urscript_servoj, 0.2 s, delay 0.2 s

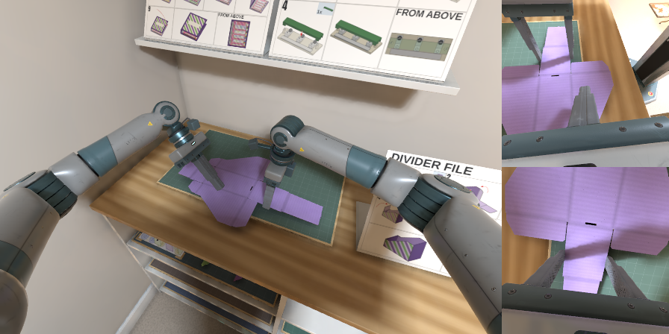R joints 69 10 -76 79 -112 89 -11, 650 39 45, 3 10 -99, 98 -22 1, 87. L joints 56 42 -53 82 -76 90 -67, 610 204 98, -24 -61 -75, -97 22 13, 0. Torso joints 770. Base. Head 10 43. Camera 138 17 650, 71 13 -69, 18 -98 0
servoj([1.1996, 0.1752, -1.3337, 1.3852, -1.9523, 1.5511, -0.1999]) # right
rq_move(82) # right
servoj([0.9827, 0.7244, -0.9301, 1.4258, -1.3275, 1.5742, -1.1660]) # left
rq_move(255) # left
set_torso([0.770])
set_base([0.000, 0.000, 0.0000])
set_head([0.1797, 0.7539])

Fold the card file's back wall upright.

servoj([1.1660, 0.2152, -1.3501, 1.6121, -1.9664, 1.5990, -0.0235]) # right
rq_move(106) # right
servoj([1.0201, 0.6107, -0.9703, 1.2817, -1.3276, 1.6145, -1.1337]) # left
set_base([0.000, 0.000, -0.0005])
